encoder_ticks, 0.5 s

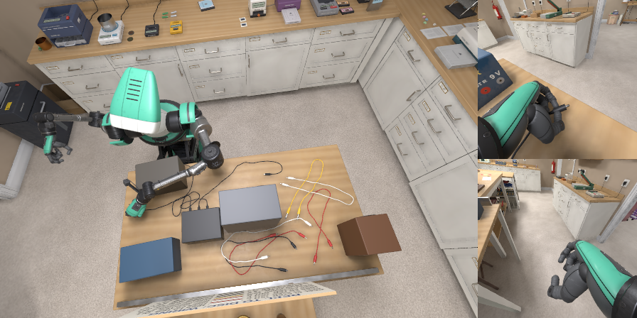R joints 145 140 -64 131 107 -99 38, 253 -459 140, 29 39 -87, 82 -57 1, 17, tips 17 25 106, 17 69 107, 6 44 74, -10 40 66, -22 39 60. L joints 121 25 -96 98 95 -42 52, 526 -135 23, -28 -41 -87, -83 56 0, 0, tips 17 -35 105, 18 -57 108, 7 -44 64, -10 -41 57, -22 -41 51. Torso joints 104. Base. Camera 835 443 1110, -43 0 -90, 11 99 -5
3700,3641,1320,3544,3266,923,2483,17,17,25,106,17,69,107,6,44,74,-10,40,66,-22,39,60,3423,2331,955,3166,3127,1572,2634,0,17,-35,105,18,-57,108,7,-44,64,-10,-41,57,-22,-41,51,104,0,0,2048

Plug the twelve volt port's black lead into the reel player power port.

3700,3639,1322,3543,3267,921,2483,17,17,25,106,17,69,107,6,44,74,-10,40,66,-22,39,60,3521,2336,950,3183,3101,1526,2795,0,19,-45,101,21,-46,102,7,-45,64,-10,-42,57,-21,-41,51,103,0,0,2048
